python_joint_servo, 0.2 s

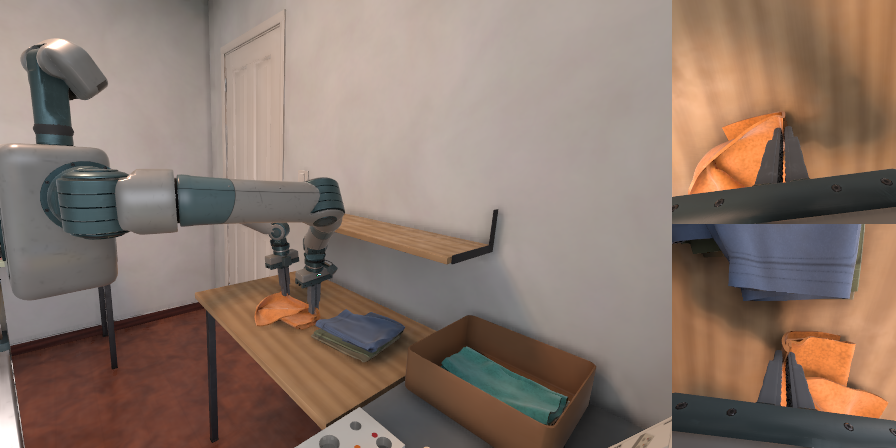R joints 92 22 -124 79 96 -49 -27, 710 -132 39, 12 11 -99, -98 14 -10, 7. L joints 83 13 -107 66 88 -64 -43, 734 56 39, 10 -6 -99, 99 -14 10, 4. Torso joints 682. Base. Camera -67 -921 564, 73 66 -19, 67 -74 4
right.servo_j([1.602, 0.381, -2.161, 1.376, 1.680, -0.852, -0.465])
right.gripper.move(0.007)
left.servo_j([1.442, 0.232, -1.868, 1.150, 1.537, -1.112, -0.757])
left.gripper.move(0.004)
torso.move(0.682)
base.move(0.000, 0.000, 0.000)

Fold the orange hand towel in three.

right.servo_j([1.600, 0.380, -2.163, 1.377, 1.674, -0.847, -0.461])
right.gripper.move(0.006)
left.servo_j([1.437, 0.222, -1.883, 1.122, 1.546, -1.084, -0.773])
torso.move(0.684)
base.move(0.000, 0.000, 0.001)
